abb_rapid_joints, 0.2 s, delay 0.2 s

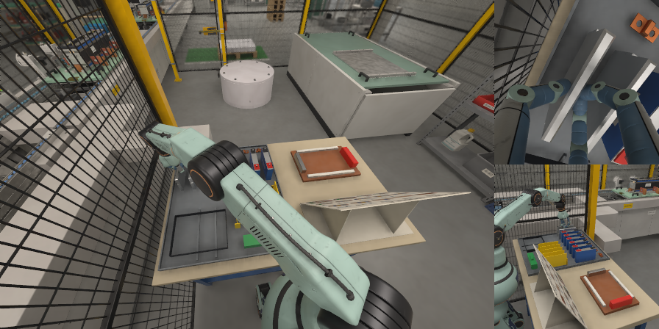R joints -41 63 45 -12 60 136, 572 451 89, 21 0 -98, 0 -100 0, 7, tips 0 -16 146, 6 8 142, -5 8 142. Torso joints 319. Base. Camera 45 200 705, 63 -9 -77, -14 -99 0
MoveAbsJ [-40.8,62.9,44.8,-12.4,60.5,136.0], vmax, fine, tool0;
g_MoveTo 7.2;
Set_thumb [0.0,-15.9,145.6];
Set_index [5.5,7.7,142.3];
Set_middle [-5.2,7.9,141.5];
Set_torso [318.5];
Set_base [0.0,0.0,0.0];

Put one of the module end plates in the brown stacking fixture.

MoveAbsJ [-40.9,62.5,45.3,-12.4,60.5,136.0], vmax, fine, tool0;
g_MoveTo 20.2;
Set_thumb [-1.0,14.0,125.6];
Set_index [-11.3,-16.4,123.3];
Set_middle [17.2,-10.2,119.5];
Set_base [-0.1,0.0,0.0];
